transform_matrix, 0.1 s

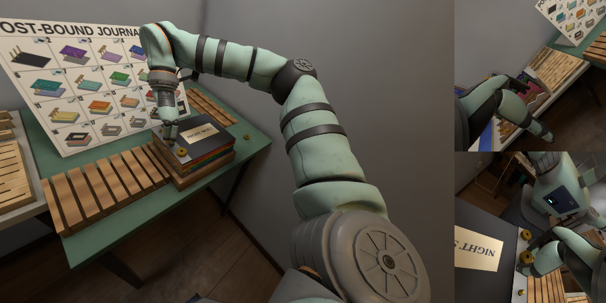R 509 -217 118, 0 2 -100, -89 45 1, 16, tips 14 19 105, 13 60 105, 6 36 60. L 431 271 233, 0 0 -100, -100 0 0, 81, tips 13 10 103, 18 -89 104, 3 -90 105. Base. Head -44 32. Camera 225 -62 409, 41 -59 -69, -66 -72 22
right matrix: -0.454 -0.891 -0.003 0.509 -0.891 0.454 0.016 -0.217 -0.013 0.010 -1.000 0.118; gripper: 0.016; thumb: 0.014 0.019 0.105; index: 0.013 0.060 0.105; middle: 0.006 0.036 0.060
left matrix: 0.001 -1.000 -0.001 0.431 -1.000 -0.001 -0.001 0.271 0.001 0.001 -1.000 0.233; gripper: 0.081; thumb: 0.013 0.010 0.103; index: 0.018 -0.089 0.104; middle: 0.003 -0.090 0.105
base: 0.000 0.000 0.000
head: -0.772 0.550

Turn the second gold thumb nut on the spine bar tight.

right matrix: 0.018 -1.000 -0.008 0.508 -1.000 -0.018 0.001 -0.217 -0.001 0.008 -1.000 0.119; thumb: 0.013 0.019 0.105; index: 0.013 0.060 0.106; middle: 0.006 0.036 0.061
left matrix: 0.000 -1.000 0.000 0.431 -1.000 0.000 -0.002 0.271 0.002 0.000 -1.000 0.233
